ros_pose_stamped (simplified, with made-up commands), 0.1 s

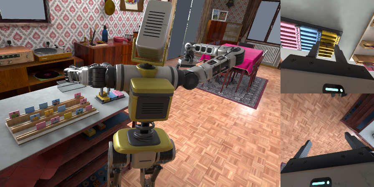R 350 -356 270, 0 0 -100, 0 100 0, 110. L 493 183 59, -2 4 -100, -52 85 5, 47. Base. Camera -728 207 684, 87 -21 -44, -19 -98 10
right_pose: {position: {x: 0.3496, y: -0.3560, z: 0.2703}, orientation: {x: -0.001, y: -1.000, z: 0.000, w: 0.000}}
right_gripper: {position: 0.1100}
left_pose: {position: {x: 0.4929, y: 0.1830, z: 0.0586}, orientation: {x: 0.268, y: -0.963, z: -0.023, w: 0.006}}
left_gripper: {position: 0.0473}
base: {forward: 0.0000, left: 0.0000, turn_left: 0.000}

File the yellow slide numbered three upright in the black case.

right_pose: {position: {x: 0.3498, y: -0.3560, z: 0.2703}, orientation: {x: -0.001, y: -1.000, z: 0.000, w: 0.000}}
left_pose: {position: {x: 0.4918, y: 0.1842, z: 0.0540}, orientation: {x: 0.268, y: -0.963, z: -0.004, w: 0.000}}
left_gripper: {position: 0.0425}
